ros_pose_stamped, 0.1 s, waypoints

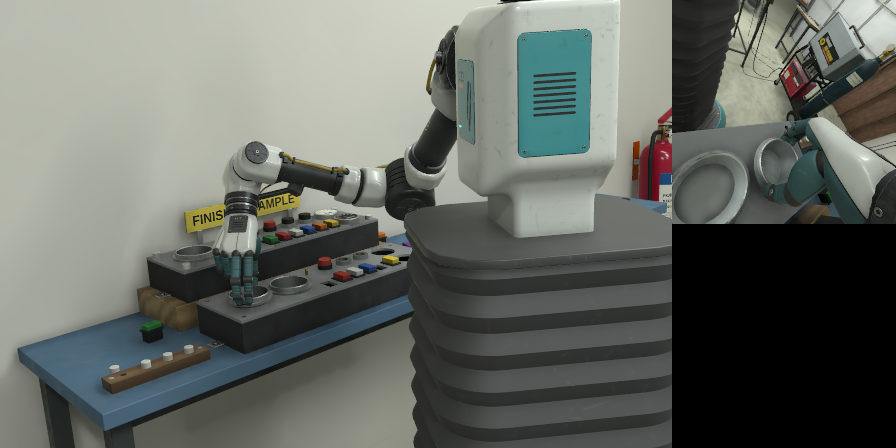R 400 -317 83, 1 0 -100, 17 98 0, 69, tips 16 6 124, 23 89 126, 6 91 125, -10 43 56, -22 41 51. Base. Camera 335 1038 535, -7 -97 -24, -99 9 -6
pose: {position: {x: 0.4003, y: -0.3167, z: 0.0828}, orientation: {x: 0.087, y: 0.996, z: 0.001, w: 0.004}}
gripper: {position: 0.0687}
thumb: {thumb_x: 0.0162, thumb_y: 0.0059, thumb_z: 0.1243}
index: {index_x: 0.0229, index_y: 0.0886, index_z: 0.1257}
middle: {middle_x: 0.0057, middle_y: 0.0905, middle_z: 0.1252}
ring: {ring_x: -0.0104, ring_y: 0.0431, ring_z: 0.0558}
little: {little_x: -0.0218, little_y: 0.0414, little_z: 0.0510}
base: {forward: 0.0000, left: 0.0000, turn_left: 0.000}

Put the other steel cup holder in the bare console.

pose: {position: {x: 0.3988, y: -0.3175, z: 0.0724}, orientation: {x: 0.086, y: 0.996, z: 0.001, w: 0.012}}
gripper: {position: 0.0537}
thumb: {thumb_x: 0.0204, thumb_y: 0.0441, thumb_z: 0.1182}
index: {index_x: 0.0214, index_y: 0.0695, index_z: 0.1248}
middle: {middle_x: 0.0060, middle_y: 0.0689, middle_z: 0.1214}
ring: {ring_x: -0.0102, ring_y: 0.0426, ring_z: 0.0558}
little: {little_x: -0.0208, little_y: 0.0399, little_z: 0.0525}
base: {forward: -0.0002, left: -0.0001, turn_left: 0.000}
